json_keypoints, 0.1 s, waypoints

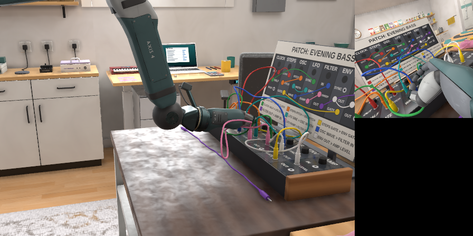R 724 -200 903, 88 29 -37, 35 -93 10, 0, tips 18 36 107, 19 57 108, 6 44 74. Camera -11 -821 1188, 61 75 -28, 77 -63 -1
{"arm": {"points": [618.7, -234.5, 947.8, 721.0, -190.3, 902.1, 728.0, -208.9, 904.1], "thumb": [17.7, 36.0, 106.5], "index": [18.8, 57.1, 107.9], "middle": [6.4, 43.7, 74.5]}}

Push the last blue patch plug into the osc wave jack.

{"arm": {"points": [618.0, -233.7, 947.8, 720.2, -189.5, 901.9, 727.3, -208.6, 904.0], "thumb": [17.7, 32.5, 106.4], "index": [18.8, 52.1, 107.9], "middle": [6.4, 43.8, 74.7]}}
